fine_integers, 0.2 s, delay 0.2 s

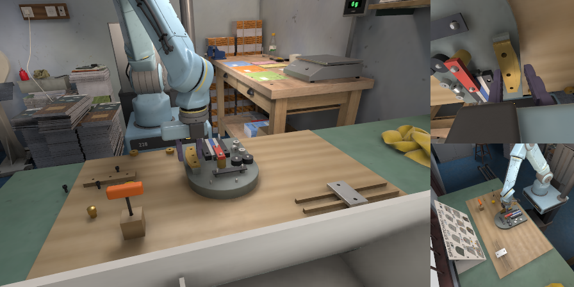R 496 109 64, 0 0 -100, 0 -100 0, 34. Camera 1021 46 349, -88 19 -44, 23 97 -4
49592,10937,6373,31402,-19,12,3438

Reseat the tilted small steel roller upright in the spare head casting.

49396,12170,8895,31298,-2573,20,3438
